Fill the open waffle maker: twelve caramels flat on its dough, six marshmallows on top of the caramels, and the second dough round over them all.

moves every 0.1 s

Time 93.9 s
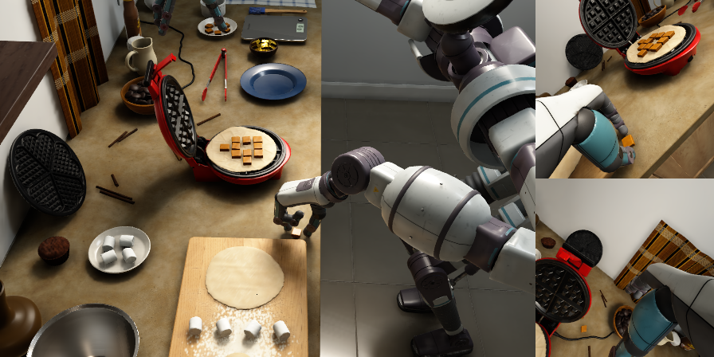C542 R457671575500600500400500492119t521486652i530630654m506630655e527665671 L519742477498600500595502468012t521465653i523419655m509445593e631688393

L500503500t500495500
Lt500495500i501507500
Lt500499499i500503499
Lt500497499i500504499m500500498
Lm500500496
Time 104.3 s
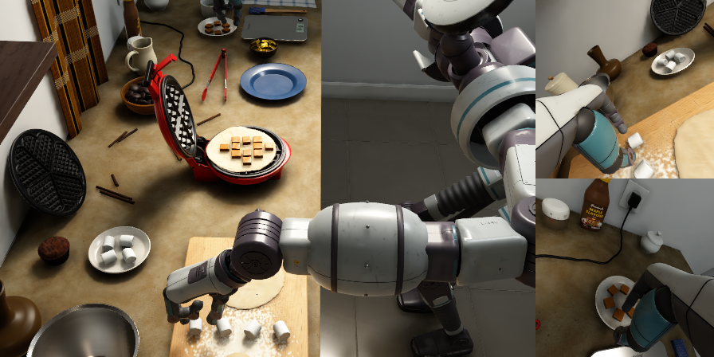C542 R472736706513599491418516555016t521533653i523583655m508555593e595698733 L468731410500600500600500501016t521467653i523416655m509445592e608669400

R504503495495500493500
R502500498498500497500
R501500500
hold
hold
hold
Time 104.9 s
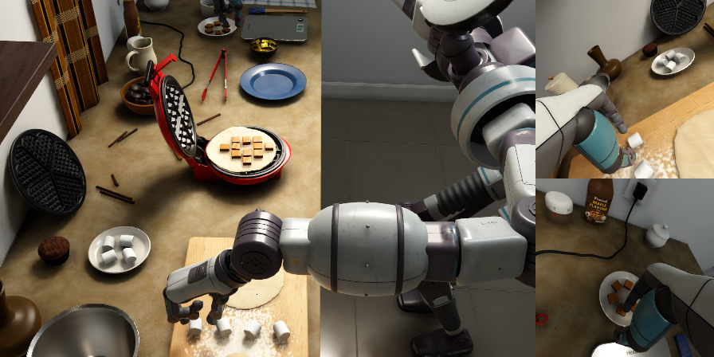C542 R473736706517598488419521554016t521533653i523583655m508555593e593697732 L468731410500600500600500501016t521467653i523416655m509445592e608669400

R500501500
R500502500
R500503500
R500504500
R500504500
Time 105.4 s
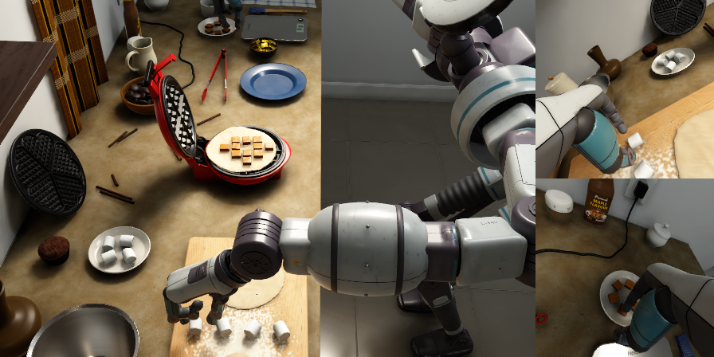C542 R473738705517598488419521554016t521533653i523583655m508555593e593697732 L468731410500600500600500501016t521467653i523416655m509445592e608669400

R500504500
R500503500
R500504500
R500504500
R500500500
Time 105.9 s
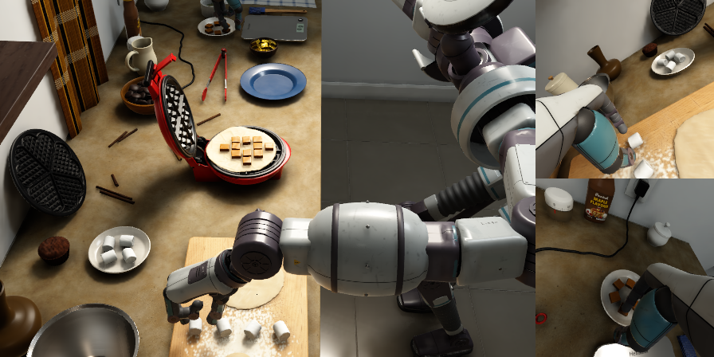C542 R472739705517598488419521554016t521533653i523583654m508555593e594698732 L468731410500600500600500501016t521467653i523416655m509445592e608669400

hold
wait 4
R500501501
R500502502501501500500
R497502503
R495502503i499501501
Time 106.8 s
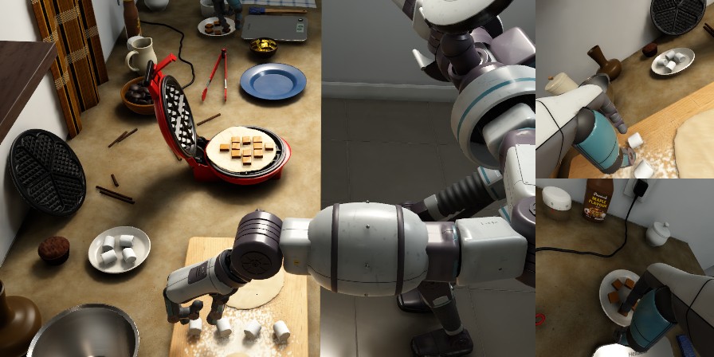C542 R472739706517598489419520555015t521533653i523582654m508555593e593698732 L468731410500600500600500501016t521467653i523416655m509445592e608669400

R493501504
R493501504i499502501
R495498503
R497496502500500501500i499503500
R492495506505500509500
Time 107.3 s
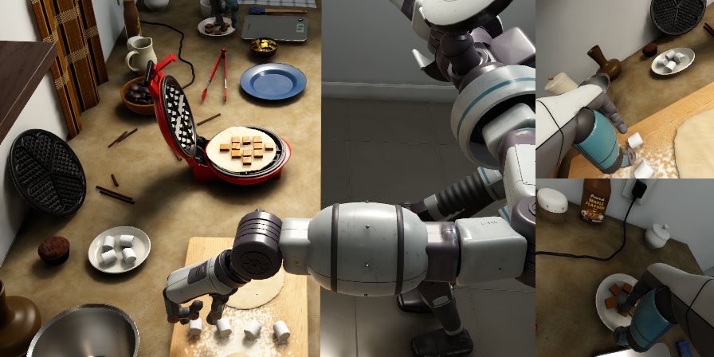C542 R469738708517598489419520555016t521533653i523583655m508555593e591698731 L468731410500600500600500501016t521467653i523416655m509445592e608669400

R486497510510500515500i500500499
R489499507509500512500
Ri500499500
hold
hold
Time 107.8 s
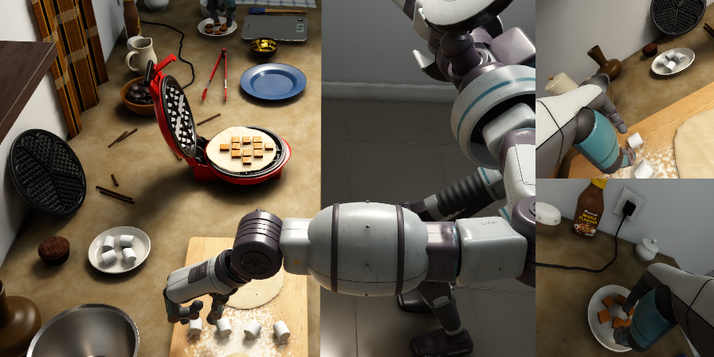C542 R465738711502600499417503556016t521533653i523583655m508555593e594698732 L468731410500600500600500501016t521467653i523416655m509445592e608669400

R500506502
R501511503500499501500
R501513503
R500510501t500502500i500498500
R499506500t500505500i501495500
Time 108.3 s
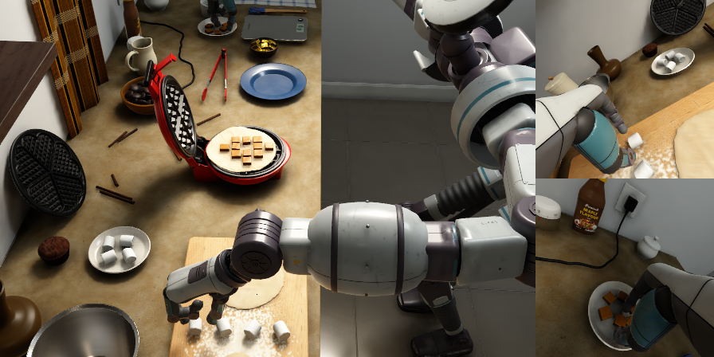C542 R465742712502600499417502556016t521533653i523583655m508555593e596699733 L468731410500600500600500501016t521467653i523416655m509445592e608669400

R500503500t500505500
R500502500t500505500i501495500
Rt500505500i501495500
Rt500505500i500495500
R500502499500500499500t500505500i501494500
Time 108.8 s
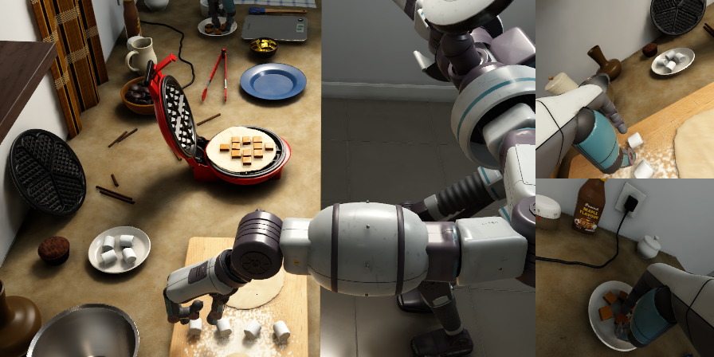C542 R465742712501600499417501556006t522539654i524578655m508555593e596699733 L468731410500600500600500501016t521467653i523416655m509445592e608669400

Rt500502499i500496499m500500498
Rm500500496
R500502500500500500500i500497499m500500497
R501501500501500502500t500501500i500499500m500500501
R501500500502500503500t500501501i500501501
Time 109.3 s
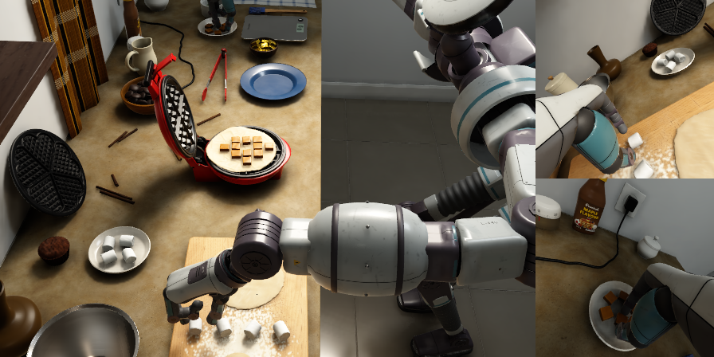C542 R465742712500600500417500556006t521539653i523577655m508555591e596699733 L468731410500600500600500501016t521467653i523416655m509445592e608669400

R501499500502500502500t500500501i500502501
Ri500502500m500500501
R500501500t500499500m500500501
R500502500t500497500i500503500
R500502500t500495499i499504499
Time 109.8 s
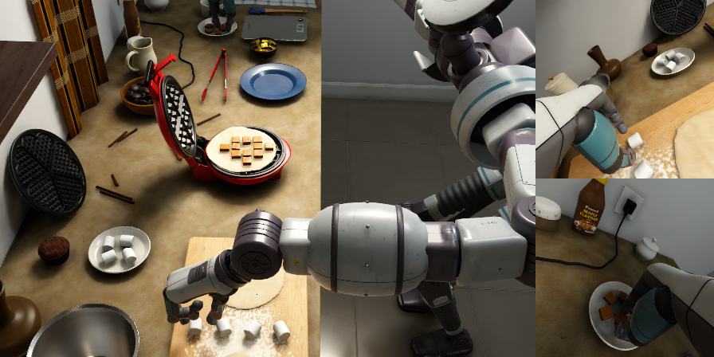C542 R465742712499600501417498556008t521539654i523580656m508555593e597699733 L468731410500600500600500501016t521467653i523416655m509445592e608669400

Rt500505499i500494499
R500502500t500507499i501491499
Rt500505500i501493500
Rt500502499i500498499m500500499
Rt501503499i501497499m500500497
Rm500499496
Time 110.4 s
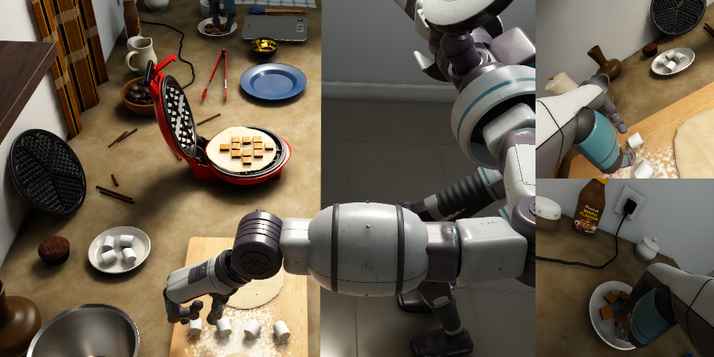C542 R465743712499600501417498556006t521539653i524577655m508555592e597699733 L468731410500600500600500501016t521467653i523416655m509445592e608669400

Rm500500496
Ri500497499m500500497
hold
R499501501
R499497501
R500491499
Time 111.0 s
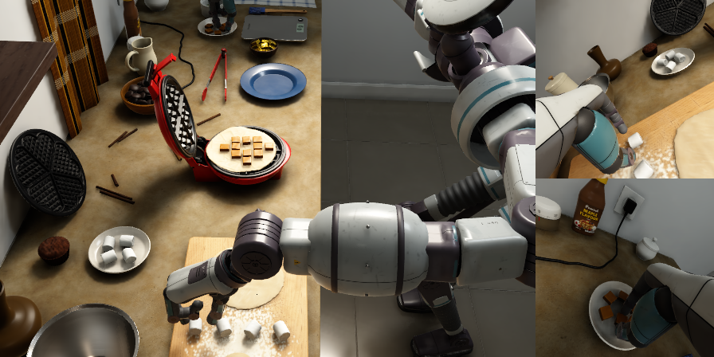C542 R465742712499600501417498556006t521539653i524577655m508555588e597699733 L468731410500600500600500501016t521467653i523416655m509445592e608669400

R501483490500499501500m500500499
R503478479500498500500
R505480464500497500500
R505483452500496500500
R506488444500495500500e485495496
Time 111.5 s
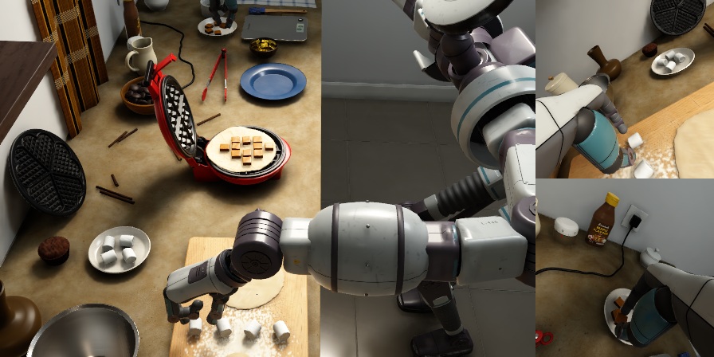C542 R467733698498600501415497552006t521539653i524577655m508555587e594698732 L468731410500600500600500501016t521467653i523416655m509445592e608669400

R507490441500494499500
R508491439500494499500
R508493438500493499500
R507494439500493500500
R507495439499493500500e475496490
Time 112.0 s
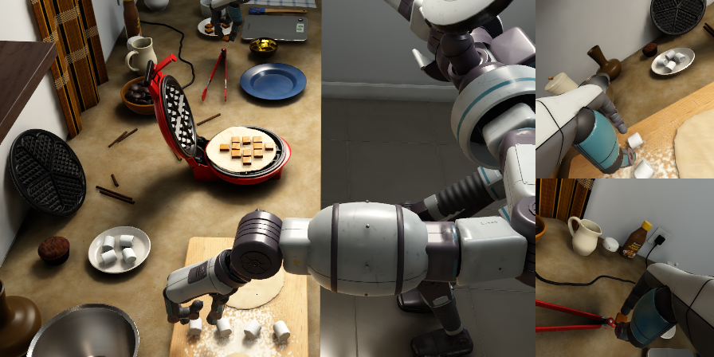C542 R471729667498600502410497542006t521539653i524577655m508555587e583697728 L468731410500600500600500501016t521467653i523416655m509445592e608669400

R508495439499493499500
R508494439500493499500
R508495439500492499500
R508495439499492500500e467495481
R508495439499492500500e466495479
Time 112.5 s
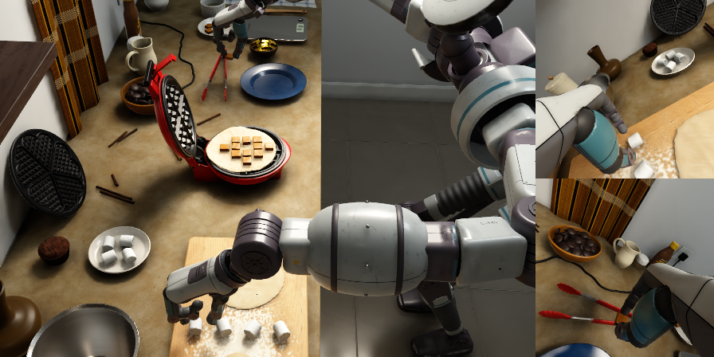C542 R475726636498600501405498530006t521539653i524577655m508555587e567696720 L468731410500600500600500501016t521467653i523416655m509445592e608669400

R508495439500492500500e464493476
R509495439500492499500
R509495439500492499500
R509495439499493500500e463494468
R509495439499493500500e463492464
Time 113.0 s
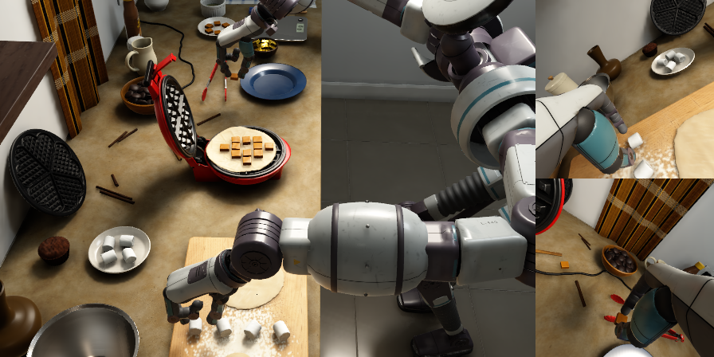C542 R480724605498600501401498517006t521539653i524577655m508555587e548693706 L468731410500600500600500501016t521467653i523416655m509445592e608669400

R509494439500493500500e463494462
R510495439500493500500e464494459
R510496439499493500500e467492458
R510497439499494500500e468494456
R509498440500494500500e469496453
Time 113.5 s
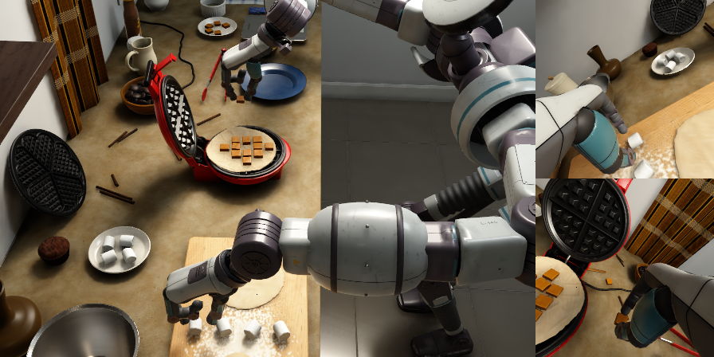C542 R485721573498600500400498505006t521539653i524577655m508555587e530689684 L468731410500600500600500501016t521467653i523416655m509445592e608669400

R509499442500494500500e472496452
R508502450e478496459
R507505461499497500500e484499466
R505507475e491501480
R502509487
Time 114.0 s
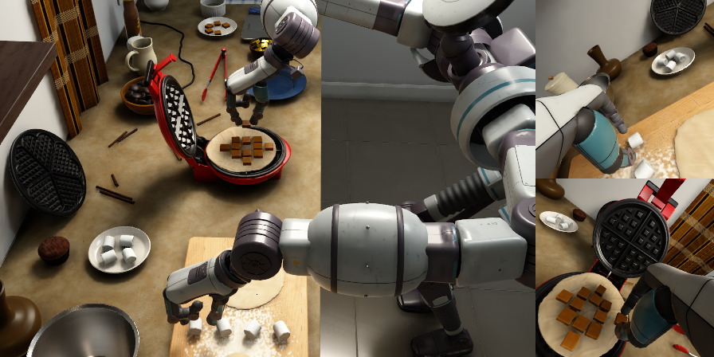C542 R489722551498600501400498498006t521539653i524577655m508555587e519688664 L468731410500600500600500501016t521467653i523416655m509445592e608669400

R500505495499499500500
hold
R500501500
hold
hold
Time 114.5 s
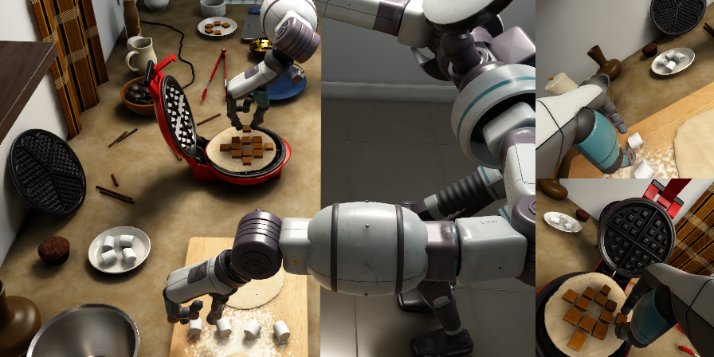C542 R489724549498600500400498497006t521539653i524577655m508555587e519689664 L468731410500600500600500501016t521467653i523416655m509445592e608668400

R500501500500501500500
R500503500500502500500
R500504500
R500504500
R500503500
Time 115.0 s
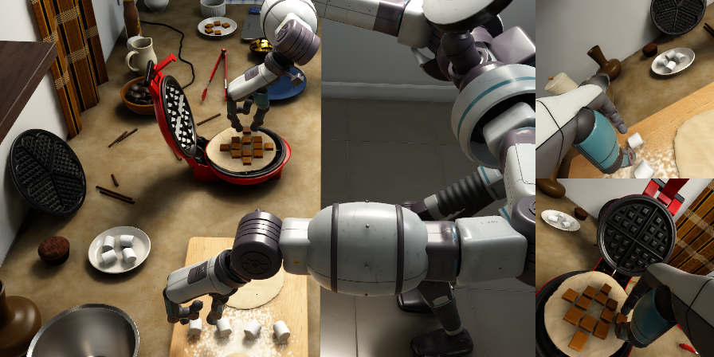C542 R489726549498600500400498499006t521539653i524577655m508555587e518689663 L468731410500600500600500501016t521467653i523416655m509445592e608668400

R500503500
R500503500
R500504500
R499504500
R500504500
